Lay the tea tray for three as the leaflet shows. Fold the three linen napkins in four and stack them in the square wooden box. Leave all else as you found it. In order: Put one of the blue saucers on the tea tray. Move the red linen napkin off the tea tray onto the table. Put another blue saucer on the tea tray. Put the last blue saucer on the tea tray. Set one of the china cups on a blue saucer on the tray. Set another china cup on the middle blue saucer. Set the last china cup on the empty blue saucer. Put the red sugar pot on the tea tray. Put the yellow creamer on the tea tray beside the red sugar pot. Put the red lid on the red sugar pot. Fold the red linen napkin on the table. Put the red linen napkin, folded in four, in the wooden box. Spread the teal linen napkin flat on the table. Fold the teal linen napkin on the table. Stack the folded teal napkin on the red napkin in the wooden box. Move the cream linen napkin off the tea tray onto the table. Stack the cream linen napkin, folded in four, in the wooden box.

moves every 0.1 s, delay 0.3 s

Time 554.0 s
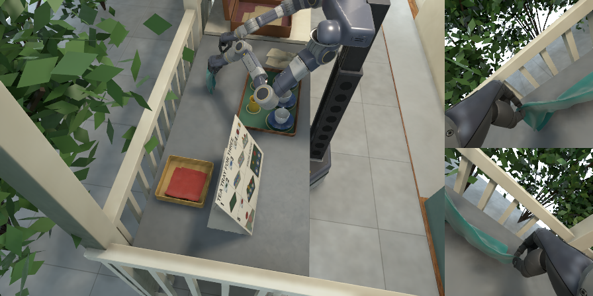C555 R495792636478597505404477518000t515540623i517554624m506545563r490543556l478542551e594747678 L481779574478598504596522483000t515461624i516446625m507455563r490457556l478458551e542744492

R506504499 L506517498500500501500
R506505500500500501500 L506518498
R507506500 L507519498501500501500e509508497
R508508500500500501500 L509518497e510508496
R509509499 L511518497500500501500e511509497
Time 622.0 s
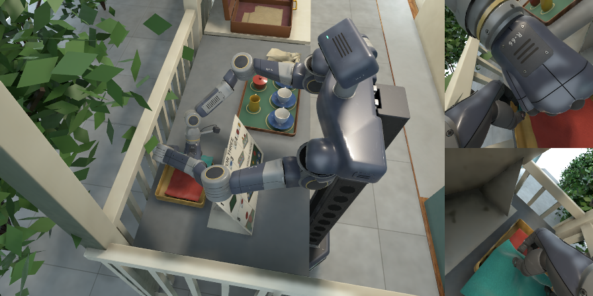C555 R465796432502600503496503400000t515540623i516555625m507545563r490543556l478542551e515712501 L439795438495599490493490401000t516461623i517446624m507455562r490457556l478458551e489714368

R497503486 L496502486
R497503487 L497502487
R497502488 L498502488
R498501491 L498502491
R500501495 L499501495
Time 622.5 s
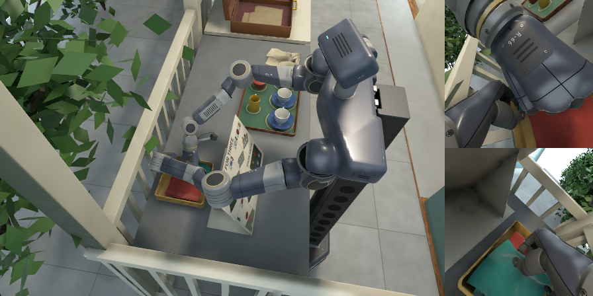C555 R462798425502600503496503400000t515540623i516555625m507545563r490543556l478542551e513715493 L436797430496599490493490401000t516461623i517446624m507455562r490457556l478458551e490716364

R500500498 L501499498
R501499500
Re499499498
hold
hold
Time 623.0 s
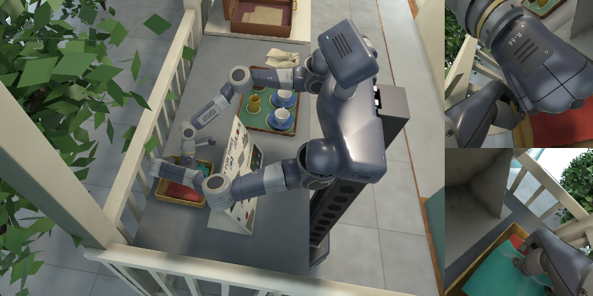C555 R460799421502600503496503400000t515540623i516555625m507545563r490543556l478542551e513716490 L435798426496599490493490401000t516461623i517446624m507455562r490457556l478458551e491717363

hold
hold
hold
R502499501 L502499502
hold
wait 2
